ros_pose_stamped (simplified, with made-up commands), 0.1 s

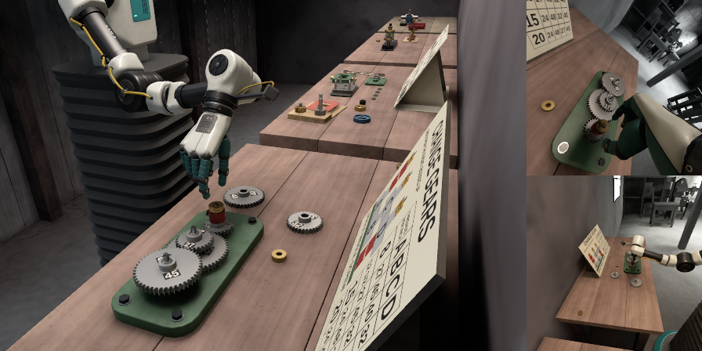R 525 -460 981, 0 1 -100, -10 -99 -1, 24, tips 15 20 124, 15 74 126, 6 43 74, -10 41 66, -22 39 59. Base. Camera 890 -1098 1354, -34 83 -44, 93 37 -3
pose: {position: {x: 0.5246, y: -0.4605, z: 0.9814}, orientation: {x: -0.999, y: 0.052, z: -0.001, w: 0.005}}
gripper: {position: 0.0242}
thumb: {thumb_x: 0.0148, thumb_y: 0.0195, thumb_z: 0.1243}
index: {index_x: 0.0148, index_y: 0.0740, index_z: 0.1257}
middle: {middle_x: 0.0063, middle_y: 0.0434, middle_z: 0.0738}
ring: {ring_x: -0.0099, ring_y: 0.0406, ring_z: 0.0660}
little: {little_x: -0.0216, little_y: 0.0393, little_z: 0.0593}
base: {forward: 0.0000, left: 0.0000, turn_left: 0.000}

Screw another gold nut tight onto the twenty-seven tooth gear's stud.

pose: {position: {x: 0.5112, y: -0.4413, z: 0.9890}, orientation: {x: -1.000, y: -0.014, z: -0.003, w: 0.003}}
thumb: {thumb_x: 0.0149, thumb_y: 0.0196, thumb_z: 0.1243}
index: {index_x: 0.0146, index_y: 0.0737, index_z: 0.1257}
middle: {middle_x: 0.0063, middle_y: 0.0435, middle_z: 0.0741}
ring: {ring_x: -0.0099, ring_y: 0.0406, ring_z: 0.0655}
little: {little_x: -0.0214, little_y: 0.0393, little_z: 0.0593}
base: {forward: 0.0001, left: -0.0001, turn_left: 0.000}
